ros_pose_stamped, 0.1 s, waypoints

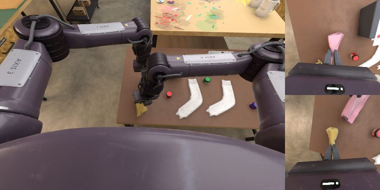R 361 18 101, 11 19 -98, 33 -93 -14, 3. L 520 0 100, 0 -12 -99, 0 -99 12, 9. Base. Camera 119 2 657, 45 2 -89, 5 -100 0
right_pose: {position: {x: 0.3612, y: 0.0179, z: 0.1014}, orientation: {x: -0.981, y: -0.162, z: -0.070, w: 0.083}}
right_gripper: {position: 0.0035}
left_pose: {position: {x: 0.5197, y: 0.0001, z: 0.1003}, orientation: {x: 0.998, y: 0.000, z: 0.000, w: 0.060}}
left_gripper: {position: 0.0087}
base: {forward: 0.0000, left: 0.0000, turn_left: 0.000}

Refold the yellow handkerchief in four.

right_pose: {position: {x: 0.3625, y: 0.0134, z: 0.1367}, orientation: {x: -0.970, y: -0.209, z: -0.077, w: 0.102}}
right_gripper: {position: 0.0048}
left_pose: {position: {x: 0.5232, y: -0.0011, z: 0.1361}, orientation: {x: 0.999, y: 0.000, z: -0.001, w: 0.051}}
left_gripper: {position: 0.0053}
base: {forward: 0.0001, left: 0.0000, turn_left: 0.000}
